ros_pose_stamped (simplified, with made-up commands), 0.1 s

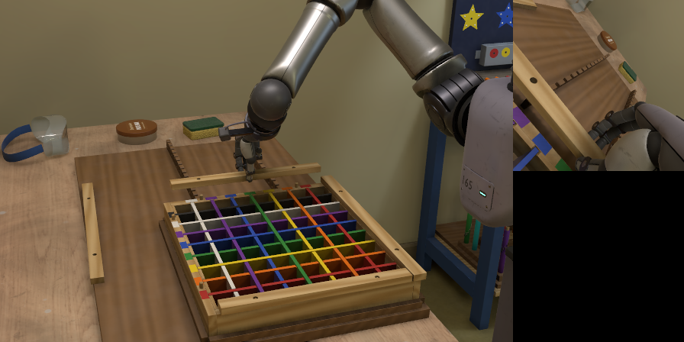R 426 -297 102, 0 -1 -100, 3 -100 1, 17, tips 13 25 105, 20 55 105, 5 54 105, -8 29 52. Base. Camera 759 868 636, -26 -88 -40, -96 29 0
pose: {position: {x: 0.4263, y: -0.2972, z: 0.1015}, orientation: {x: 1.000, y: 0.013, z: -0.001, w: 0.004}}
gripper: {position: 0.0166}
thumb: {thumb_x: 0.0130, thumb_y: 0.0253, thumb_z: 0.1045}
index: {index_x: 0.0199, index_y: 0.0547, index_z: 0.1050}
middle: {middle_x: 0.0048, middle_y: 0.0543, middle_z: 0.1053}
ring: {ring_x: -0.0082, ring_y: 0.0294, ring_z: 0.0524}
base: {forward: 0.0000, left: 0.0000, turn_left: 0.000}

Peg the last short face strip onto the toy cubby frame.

pose: {position: {x: 0.4265, y: -0.2886, z: 0.0988}, orientation: {x: 1.000, y: 0.013, z: 0.000, w: -0.001}}
gripper: {position: 0.0016}
thumb: {thumb_x: 0.0147, thumb_y: 0.0459, thumb_z: 0.0969}
index: {index_x: 0.0187, index_y: 0.0448, index_z: 0.1020}
middle: {middle_x: 0.0044, middle_y: 0.0425, middle_z: 0.1006}
ring: {ring_x: -0.0082, ring_y: 0.0293, ring_z: 0.0524}
base: {forward: -0.0001, left: -0.0002, turn_left: 0.000}
